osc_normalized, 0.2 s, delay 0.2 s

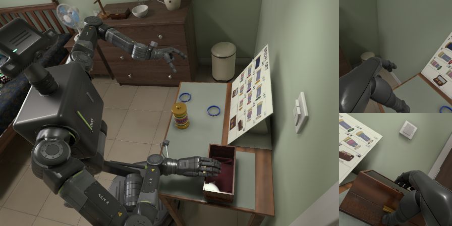R 480 -179 81, 72 -7 -69, 66 -22 72, 83, tips 15 -2 125, 21 96 125, 4 96 125, -12 97 122, -27 94 107. L 441 374 202, 58 -35 -74, -58 -81 -8, 95, tips 15 8 124, 24 -101 126, 6 -102 125, -10 -40 66, -21 -39 60. Camera 430 -557 915, -8 64 -76, 98 -9 -18

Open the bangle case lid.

[0.047, -0.016, 0.065, 0.070, 0.215, -0.001, -0.72, 0.000, 0.000, 0.000, 0.000, 0.000, 0.000, 0.000, 0.000, 0.000, 0.000, 0.000, 0.000, 0.000, 0.000, 0.000, -0.002, 0.001, 0.000, 0.000, 0.000, 0.000, -0.96, 0.000, 0.000, 0.000, 0.000, 0.000, 0.000, 0.000, 0.000, 0.000, 0.000, 0.000, 0.000, 0.000, 0.000, 0.000]
